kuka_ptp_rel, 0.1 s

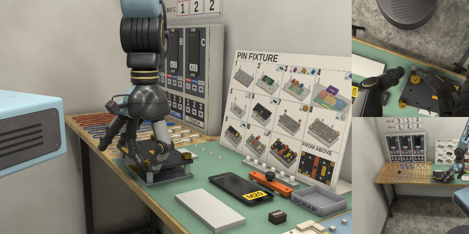R joints 19 29 14 142 -31 12 -54, 457 -44 72, 0 0 -100, 21 98 0, 25, tips 0 -25 176, 30 125 157, 0 23 178, -30 125 157. Torso joints 515. Base. Camera -136 -481 350, 83 51 -23, 52 -85 0

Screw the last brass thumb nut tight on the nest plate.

PTP_REL {A1 1.13, A2 0.61, A3 0.90, A4 -1.44, A5 0.35, A6 1.06, A7 -0.86}
GRIP(24.8)
SET_thumb({thumb_x 0.0, thumb_y -1.2, thumb_z 0.3})
SET_base({forward -0.2, left 0.0, turn_left 0.05})
